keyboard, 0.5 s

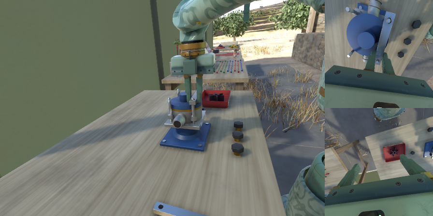R 391 -60 867, 0 100 0, -41 0 -91, 110. L 76 160 473, -1 100 1, 93 1 -37, 18. Base. Camera 309, -4 36 93, 99 11 0

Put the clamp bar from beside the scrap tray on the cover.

L> d4 w2 x18 B 0 0 0.1
